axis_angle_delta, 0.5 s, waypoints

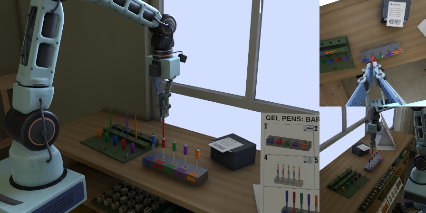R 435 -137 215, 0 0 -100, -7 -100 0, 4. Camera -509 -759 644, 78 52 -34, 56 -83 -1

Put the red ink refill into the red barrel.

position: 0.0 0.0 -6.3; gripper: 0.0
